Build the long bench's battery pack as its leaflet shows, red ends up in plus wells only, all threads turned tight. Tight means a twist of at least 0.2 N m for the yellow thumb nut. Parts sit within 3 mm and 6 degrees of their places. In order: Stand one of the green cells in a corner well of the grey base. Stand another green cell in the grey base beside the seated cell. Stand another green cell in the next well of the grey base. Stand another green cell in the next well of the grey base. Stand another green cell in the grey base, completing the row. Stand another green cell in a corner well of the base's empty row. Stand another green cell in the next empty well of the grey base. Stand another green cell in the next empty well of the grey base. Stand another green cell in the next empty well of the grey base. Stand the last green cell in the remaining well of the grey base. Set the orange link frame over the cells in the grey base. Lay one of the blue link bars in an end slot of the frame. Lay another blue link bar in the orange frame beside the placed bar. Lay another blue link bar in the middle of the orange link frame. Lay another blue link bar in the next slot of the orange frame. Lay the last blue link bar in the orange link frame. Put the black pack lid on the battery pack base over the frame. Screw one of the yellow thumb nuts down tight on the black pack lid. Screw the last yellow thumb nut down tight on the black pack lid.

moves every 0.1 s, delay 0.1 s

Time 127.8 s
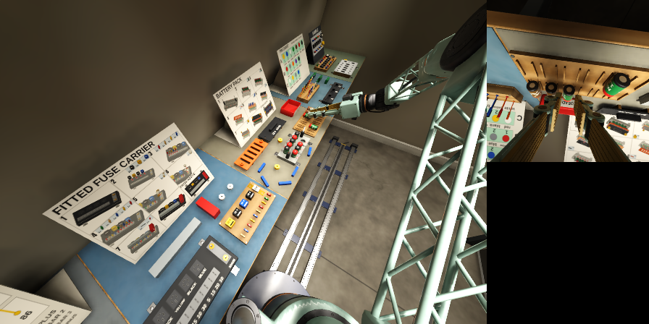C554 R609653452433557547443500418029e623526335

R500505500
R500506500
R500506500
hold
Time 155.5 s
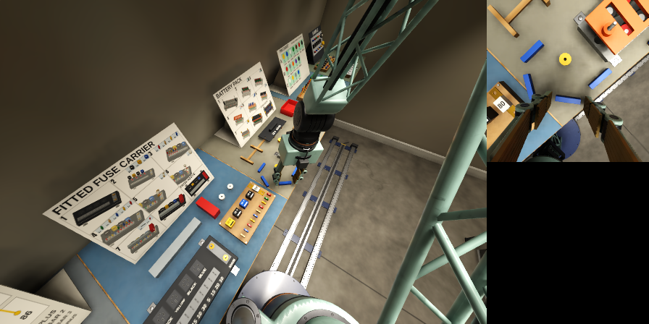C554 R550656338500600500600500509072e551462295

R500506500
hold
hold
hold
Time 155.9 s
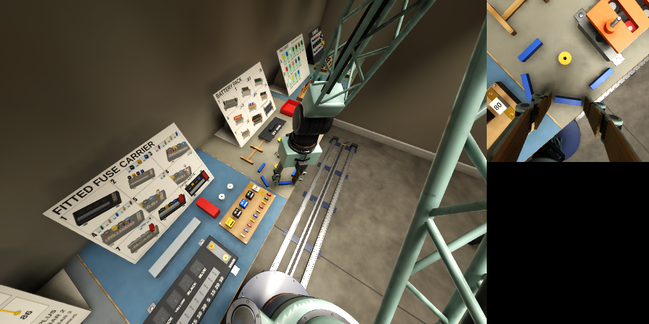C554 R550658337500600500600500509072e551463297

R500500500500500500476
hold
hold
hold
hold
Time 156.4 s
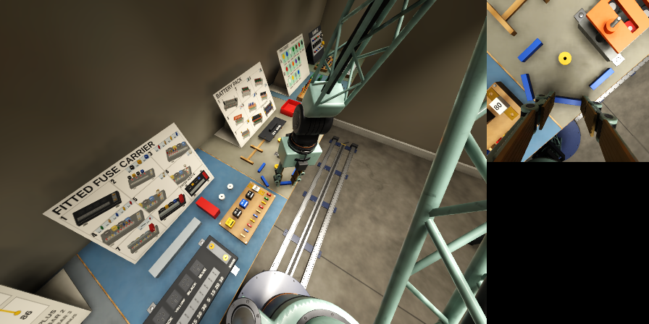C554 R550658337500600500600500509057e551463297

hold
R500499500
R501489501500502500500
R502477504500503500500
R505466510500505500500
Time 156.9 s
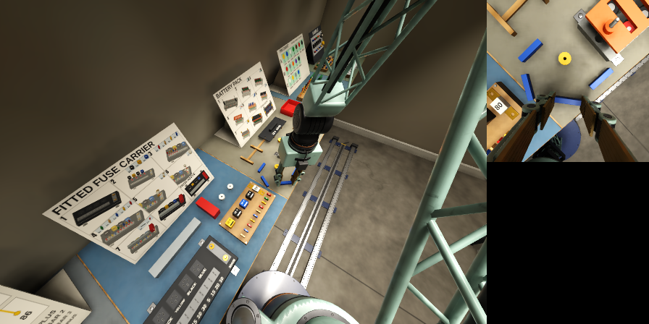C554 R551655338500600500600500507057e552460292

R508461518500507500500
R511455526499509500500
R514454532499511500500
R518463542500512500500
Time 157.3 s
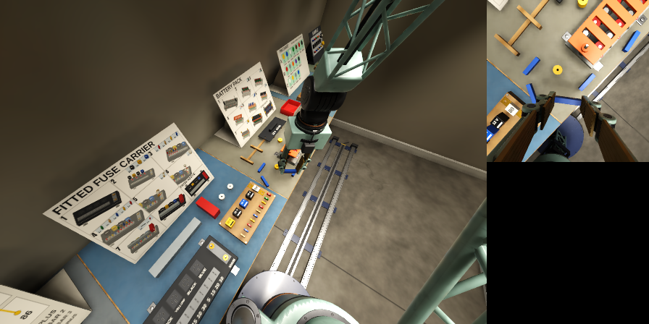C554 R555636347499600500600501496057e554453280

R522476550500513499500
R525491556500513499500
R526499558501512499500
R527502559502512499500
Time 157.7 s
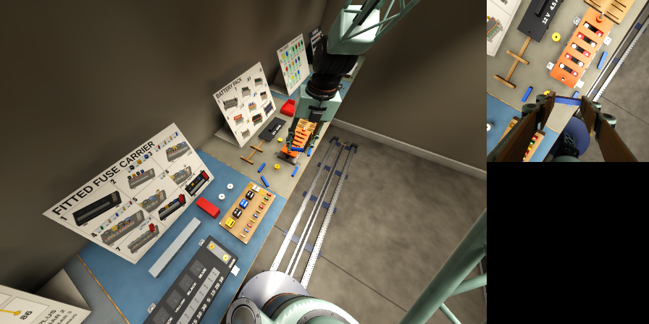C554 R564627368499600498597500477057e560459290

R526503559503513499500
R525509556503514499500
R523517551502514499500
R519522543502513498500
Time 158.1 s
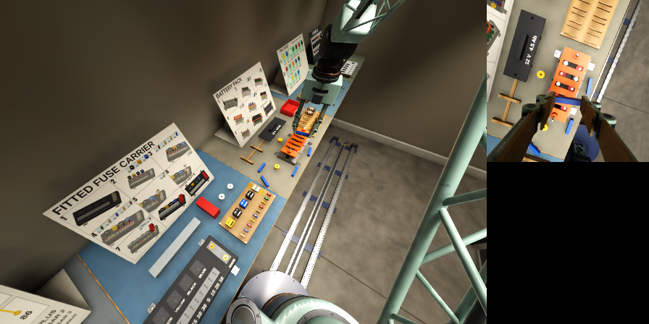C554 R575629393499600498591500458057e566471307

R515524534503512498500
R509523520503509499500
R504521509503505499500
R501512503
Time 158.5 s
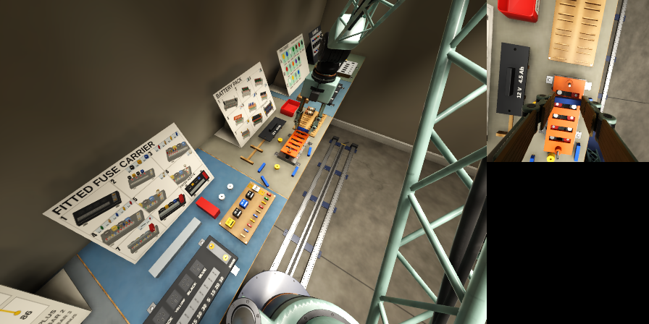C554 R580639405499600498583500444057e568479317

hold
hold
hold
R500504500
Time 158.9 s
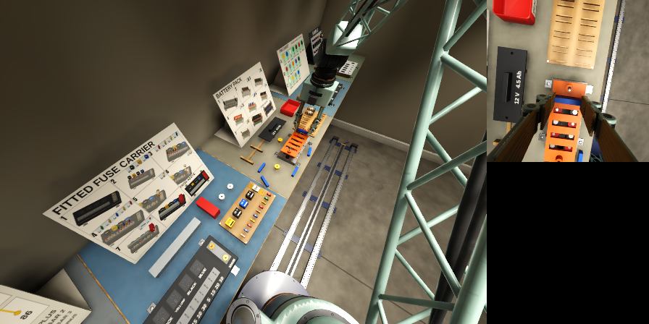C554 R580641405500600501583500444057e568479317

R500506500
R500506500
R500505499
R500505500
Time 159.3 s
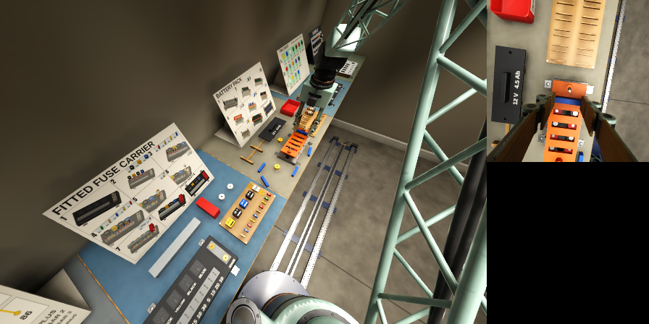C554 R580643405500600500583500444057e568480318

hold
hold
R500500500500500500515
hold
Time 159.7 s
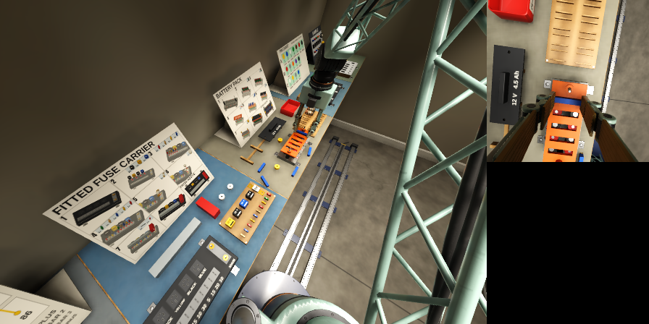C554 R580644405500600500583500444057e568480318

hold
hold
R500497500500501500500
R501488499500505500500
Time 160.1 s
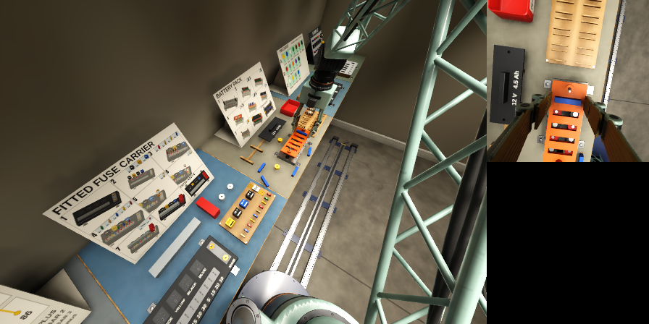C554 R580644405500600500582500443072e568480318

R502481497500510500500
R503482493500518500500
R506489489500526501500
R509493483500532501500
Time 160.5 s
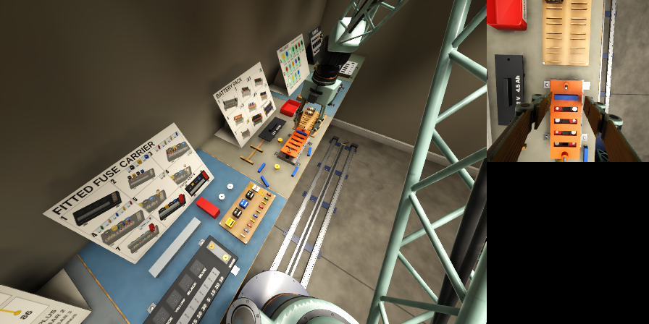C554 R581637403500600501569500427072e569476313

R512495478499536500500
R513498475499538500500
R514502474499538500500
R512512477499536500500
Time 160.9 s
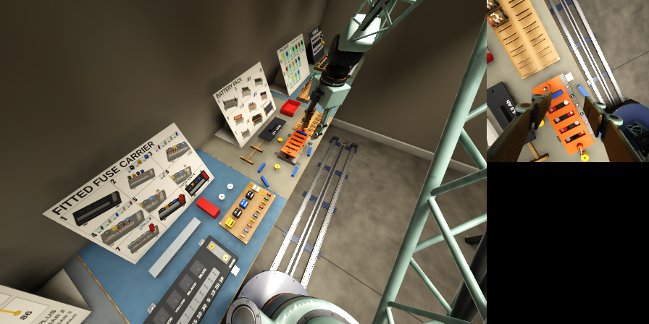C554 R587635393500600501520501402072e572471306

R510522481499534500500
R507528486499529500500
R505528490499522500500
R503525495499515499500
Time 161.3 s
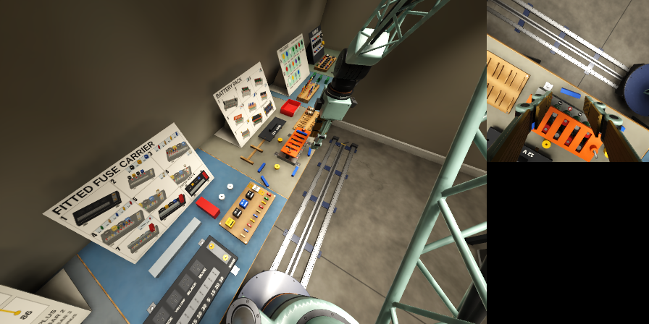C554 R591645386499600501472500404072e575473309

R502518497499510499500
R500508499
hold
hold
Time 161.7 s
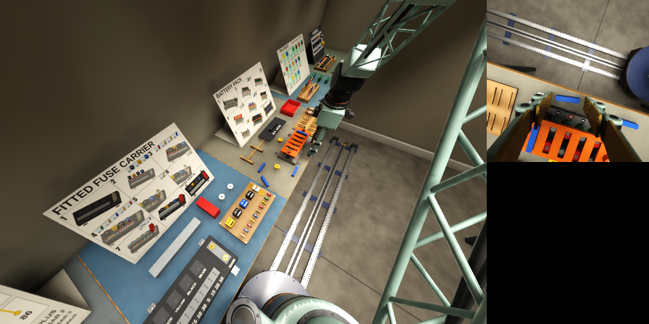C554 R591652385500600500460500408072e575476312

hold
R500507500
R500514500
R501516501
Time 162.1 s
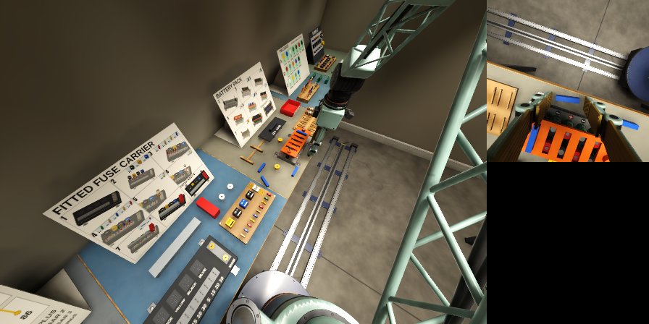C554 R591654385500600500460500408072e576477314

R501512501
R500507500
hold
hold
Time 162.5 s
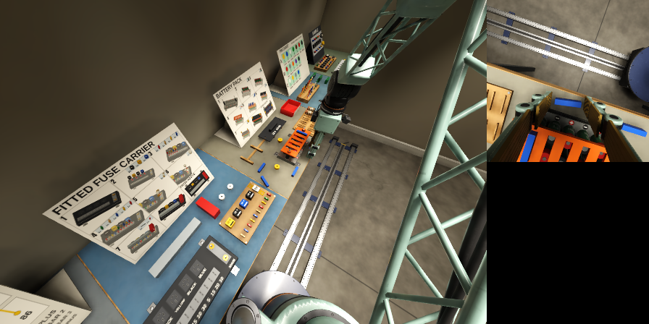C554 R591658385500600499460499408072e576479315

hold
R500500500501500500476
hold
hold
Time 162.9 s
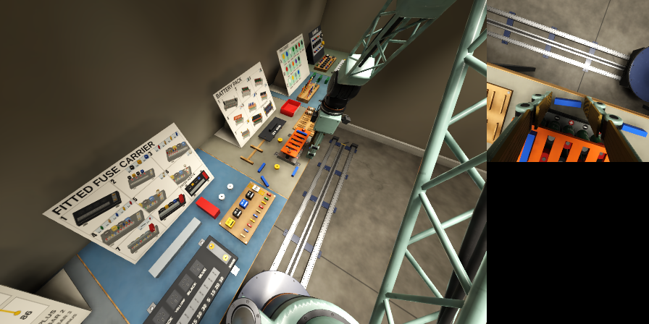C554 R591658385500600500460500408072e576479315

hold
hold
hold
hold
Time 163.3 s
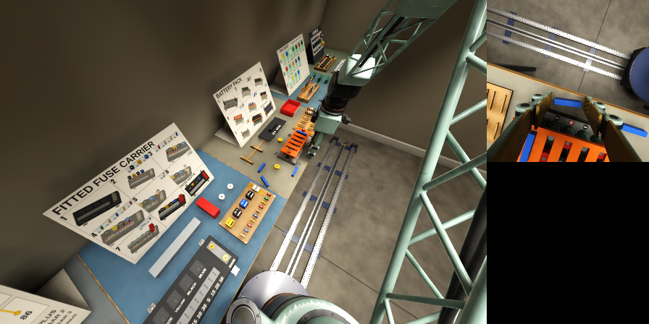C554 R591658385500600501460501408063e576479315

hold
hold
hold
R500498500
R500488500500498500500
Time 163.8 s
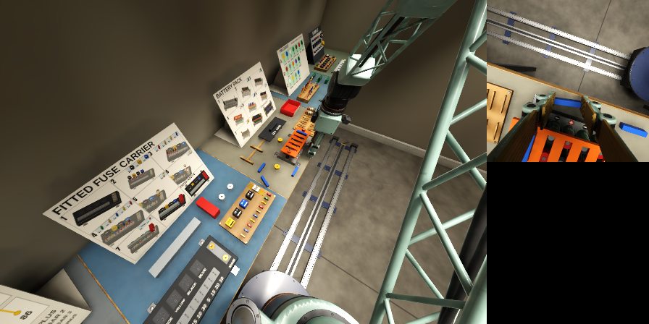C554 R591658385500600500460501408057e576479315

R500476501500494500500
R498464502499487500500
R496460505499480500500
R490468510499471500500
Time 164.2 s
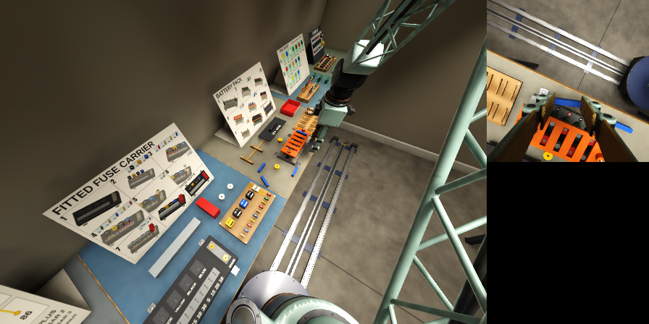C554 R591644386500600501479501402057e574472307

R484481516499463500500
R480493520499459500500
R479498520500459500500
R480500520501460501500
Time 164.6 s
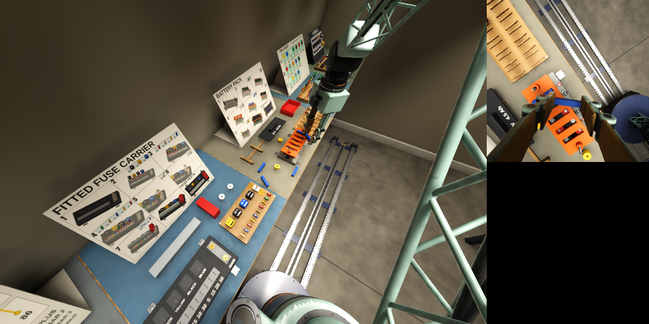C554 R583639393501600499537499407057e569473309

R482498518501462501500
R488497512501468500500
R492497507501474500500
R496505503501483501500
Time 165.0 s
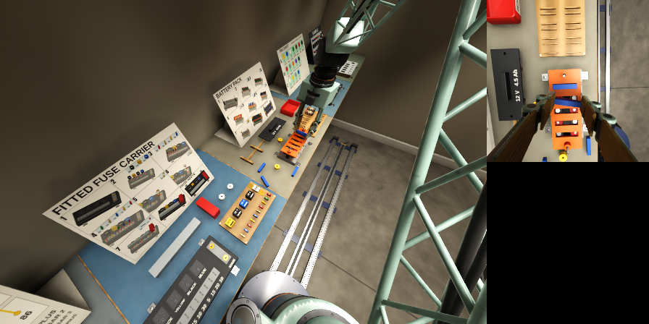C554 R577638399501600500578499437057e566474312

R499513501500491501500
R500511500
R500503500
hold
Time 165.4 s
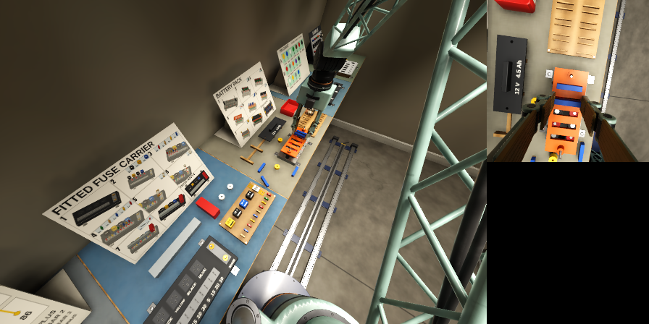C554 R576641399500600500582500443057e566476314

hold
R500501500
R500503500
R500505500
R500505500
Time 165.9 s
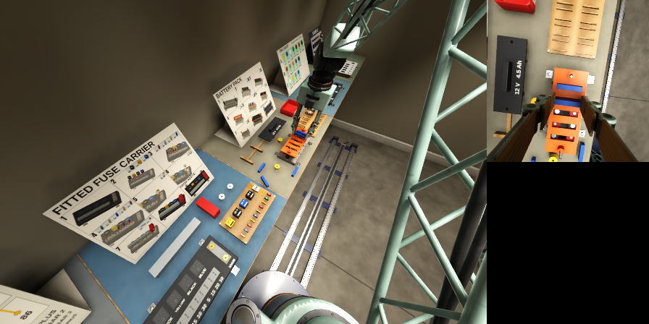C554 R577642399500600500582500443057e566477314

R500505500
R500505500
hold
hold
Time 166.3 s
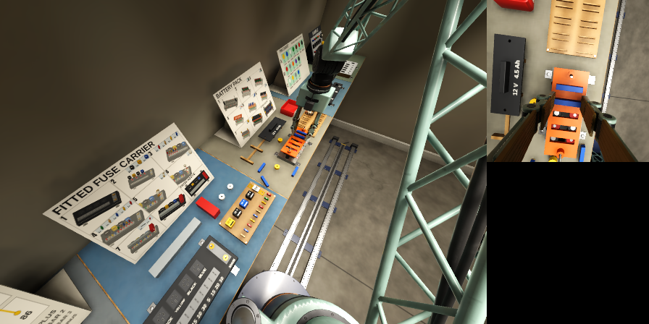C554 R576644399500600500582500443057e566477315

hold
R500500501500499500515
hold
hold
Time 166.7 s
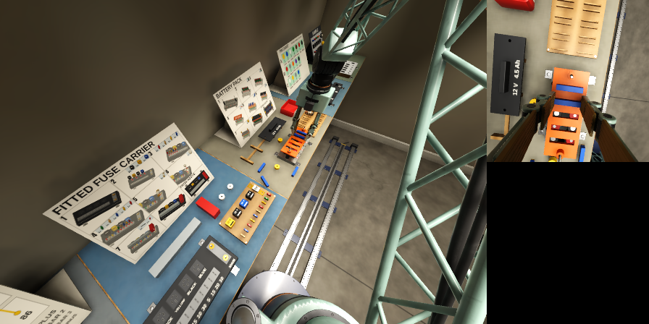C554 R577644400500600500583500444063e566478315

hold
R500497499500499500500
R498488498500495500500
R494481495500489500500
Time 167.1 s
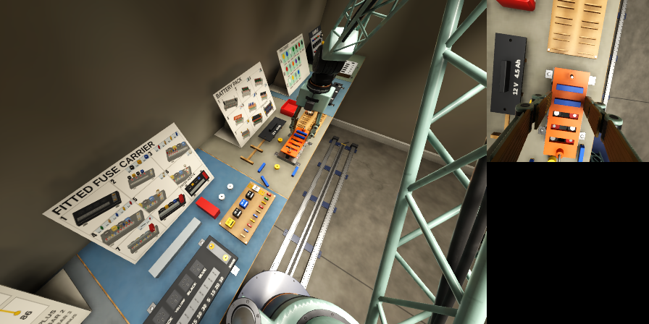C554 R576642399500600500585500447072e566476314

R484482487500480500500
R473489479500472500500
R463492472500467500500
R457494466499466500500
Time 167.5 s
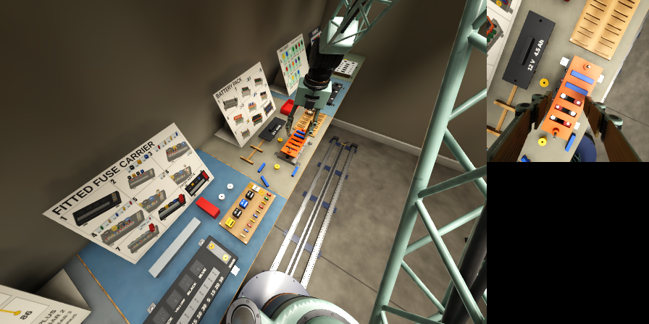C554 R565636391500600501599500483072e560469306

R454497464499467500500
R452499463499469500500
R452500462498470501500
R454503463498469501500
